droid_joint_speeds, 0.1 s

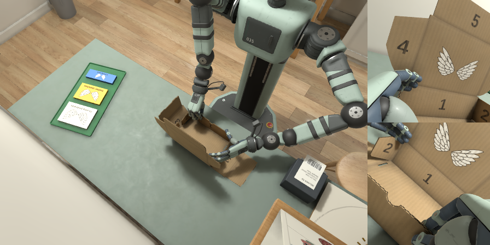R joints 135 -4 21 125 11 30 19, 468 -56 900, 4 24 -97, 100 0 4, 0, tips 14 32 105, 18 41 105, 5 41 103, -10 40 100. L joints 80 52 62 102 -23 1 -25, 539 73 931, 5 -96 -28, -100 -4 -5, 81, tips 12 26 94, 18 -104 95, 4 -105 96, -7 -106 91. Torso joints 719. Base. Camera 952 234 1878, -38 -30 -88, -58 82 -3

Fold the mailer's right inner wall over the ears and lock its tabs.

[0.00, 0.00, 0.00, 0.00, 0.00, 0.00, 0.00, 1.00, 0.000, 0.000, 0.000, 0.000, 0.000, 0.000, 0.000, 0.000, 0.000, 0.000, 0.000, 0.000, -0.10, 0.02, -0.03, 0.07, -0.15, 0.06, -0.14, 0.00, 0.000, 0.000, 0.000, 0.000, 0.000, 0.000, 0.000, 0.000, 0.000, -0.013, 0.009, 0.001, 0.000, 0.000, 0.000, 0.00]
